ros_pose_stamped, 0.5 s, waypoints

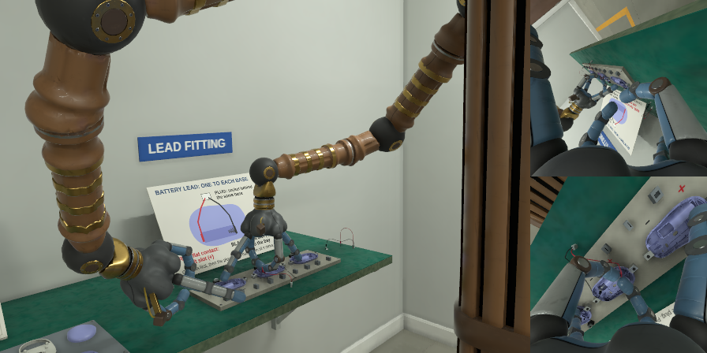R 543 95 882, 0 5 -100, 100 -2 0, 1, tips 0 -11 162, 137 0 164, 0 10 162, -139 0 163. L 453 395 948, 24 -80 -55, -16 52 -84, 12, tips 0 16 163, 146 -1 158, 0 -16 163, -146 0 158. Base. Camera -320 846 1302, 74 -66 -13, -67 -74 -4
right_pose: {position: {x: 0.5426, y: 0.0950, z: 0.8817}, orientation: {x: -0.715, y: -0.699, z: -0.018, w: 0.019}}
right_gripper: {position: 0.0013}
right_thumb: {thumb_x: 0.0000, thumb_y: -0.0107, thumb_z: 0.1622}
right_index: {index_x: 0.1374, index_y: 0.0001, index_z: 0.1644}
right_middle: {middle_x: 0.0001, middle_y: 0.0102, middle_z: 0.1619}
right_ring: {ring_x: -0.1388, ring_y: 0.0000, ring_z: 0.1634}
left_pose: {position: {x: 0.4528, y: 0.3948, z: 0.9477}, orientation: {x: -0.131, y: 0.870, z: -0.470, w: 0.069}}
left_gripper: {position: 0.0125}
left_thumb: {thumb_x: 0.0000, thumb_y: 0.0159, thumb_z: 0.1631}
left_index: {index_x: 0.1457, index_y: -0.0006, index_z: 0.1578}
left_middle: {middle_x: 0.0002, middle_y: -0.0162, middle_z: 0.1627}
left_ring: {ring_x: -0.1460, ring_y: 0.0000, ring_z: 0.1576}
base: {forward: 0.0000, left: 0.0000, turn_left: 0.000}

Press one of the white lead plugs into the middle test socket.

right_pose: {position: {x: 0.5425, y: 0.0950, z: 0.8817}, orientation: {x: -0.715, y: -0.699, z: -0.018, w: 0.019}}
right_gripper: {position: 0.0129}
right_thumb: {thumb_x: 0.0000, thumb_y: -0.0164, thumb_z: 0.1626}
right_index: {index_x: 0.1461, index_y: 0.0001, index_z: 0.1579}
right_middle: {middle_x: 0.0001, middle_y: 0.0163, middle_z: 0.1628}
right_ring: {ring_x: -0.1459, ring_y: 0.0000, ring_z: 0.1581}
left_pose: {position: {x: 0.4528, y: 0.3949, z: 0.9476}, orientation: {x: -0.131, y: 0.870, z: -0.470, w: 0.069}}
left_gripper: {position: 0.0124}
left_thumb: {thumb_x: 0.0000, thumb_y: 0.0158, thumb_z: 0.1631}
left_index: {index_x: 0.1455, index_y: -0.0005, index_z: 0.1576}
left_middle: {middle_x: 0.0002, middle_y: -0.0161, middle_z: 0.1628}
left_ring: {ring_x: -0.1461, ring_y: 0.0000, ring_z: 0.1578}
base: {forward: 0.0001, left: 0.0000, turn_left: 0.000}
